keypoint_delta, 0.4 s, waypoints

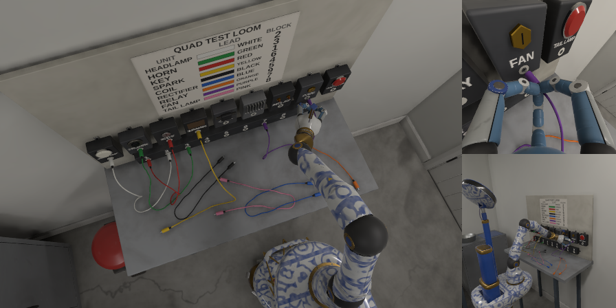R 297 1040 528, 33 42 85, 78 38 -49, 0, tips 0 -6 131, 7 4 134, -8 3 134. Base. Camera 1225, 0 95 32, 100 0 0

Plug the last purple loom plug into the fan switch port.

R499503507486494507511506492t500514488i476487475m525487474 B500500500
